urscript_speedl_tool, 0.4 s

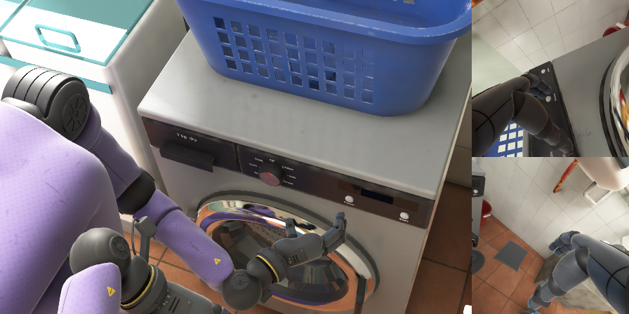R -137 828 317, 0 100 0, 91 0 -41, 83, tips 17 -11 104, 26 92 107, 7 92 107. L 37 1045 599, 23 23 95, -95 26 17, 83, tips 17 11 104, 26 -92 107, 7 -92 107. Camera 1784, -9 80 59, 99 11 0

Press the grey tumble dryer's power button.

speedl(in_tool([0.000, 0.000, 0.000, 0.00, 0.00, 0.00]), a=5) # right
rq_move(0) # right
set_thumb([0.000, 0.000, 0.000]) # right
set_index([0.000, 0.000, 0.000]) # right
set_middle([0.000, 0.000, 0.000]) # right
speedl(in_tool([0.000, -0.002, 0.001, -0.01, -0.04, -0.01]), a=5) # left
rq_move(0) # left
set_thumb([0.000, 0.000, 0.000]) # left
set_index([0.000, 0.000, 0.000]) # left
set_middle([0.000, 0.000, 0.000]) # left
